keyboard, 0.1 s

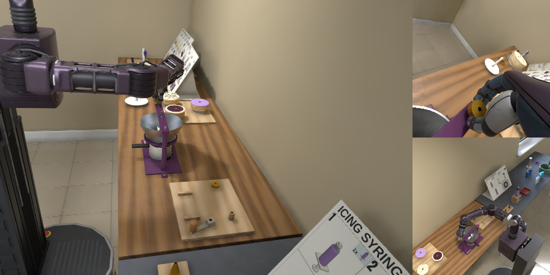R -149 499 1194, 0 100 0, -52 0 85, 23, tips 13 20 104, 20 55 105, 5 56 106, -8 36 47, -19 35 43. Base. Camera 707, 5 48 88, 99 -10 0

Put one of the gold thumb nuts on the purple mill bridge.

> f2 x15
